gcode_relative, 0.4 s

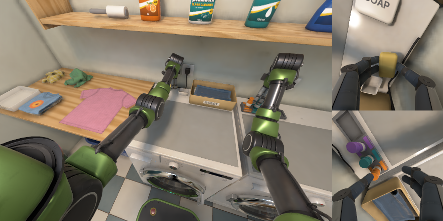R 748 -340 139, 0 0 -100, -90 43 0, 62, tips 0 -40 145, 12 39 146, -12 39 146. L 859 175 49, 3 1 -100, 95 32 3, 32, tips 0 25 145, 12 -24 146, -12 -24 147. Base. Camera 113 21 583, 66 19 -73, 27 -96 0

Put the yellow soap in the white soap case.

T1 G91 G1 X0.0 Y0.0 Z0.0 A0.0 B0.0 C0.0 S62.5
T2 G91 G1 X-2.8 Y-14.9 Z5.3 A0.0 B0.1 C-3.6 S17.2
